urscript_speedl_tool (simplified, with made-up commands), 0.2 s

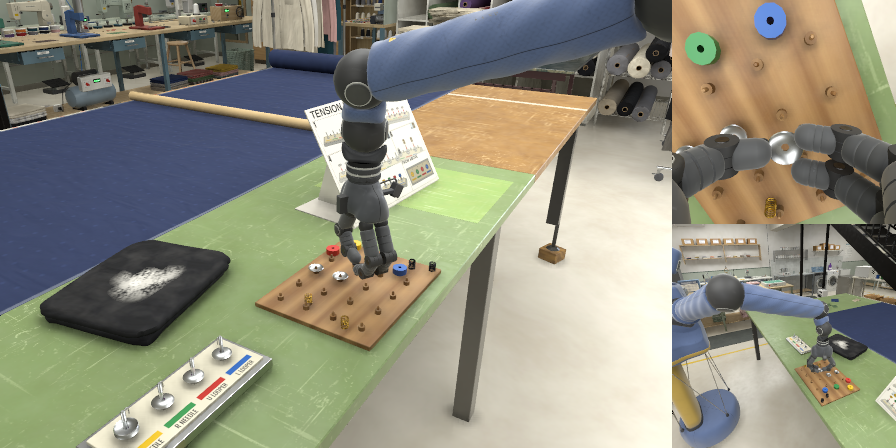R 47 509 882, 0 100 0, 48 0 -88, 16, tips 0 -21 158, 15 17 160, -15 17 160. Base. Camera 1422, 0 43 90, 100 0 0

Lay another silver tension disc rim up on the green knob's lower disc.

speedl(in_tool([-0.185, 0.063, -0.074, -0.01, 0.03, -0.24]), a=5)
rq_move(254)
set_thumb([0.000, 0.000, 0.000])
set_index([0.000, 0.000, 0.000])
set_middle([0.000, 0.000, 0.000])
set_base([0.000, 0.000, 0.00])
